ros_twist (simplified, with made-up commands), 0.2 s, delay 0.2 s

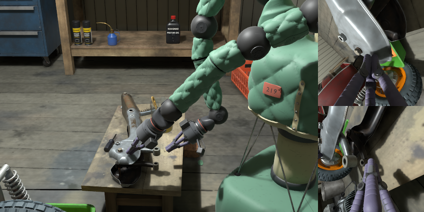R 331 -381 84, 66 -47 -58, -74 -51 -43, 2. L 515 -397 150, 36 -53 -77, -43 64 -64, 2. Camera 1195 513 891, -60 -66 -44, -74 68 -1

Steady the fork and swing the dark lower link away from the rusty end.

right_twist: {linear: {x: 0.001, y: 0.002, z: 0.000}, angular: {x: 0.00, y: 0.00, z: 0.00}}
right_gripper: {position: 0.000}
left_twist: {linear: {x: -0.001, y: 0.002, z: 0.001}, angular: {x: 0.00, y: 0.00, z: 0.00}}
left_gripper: {position: 0.000}
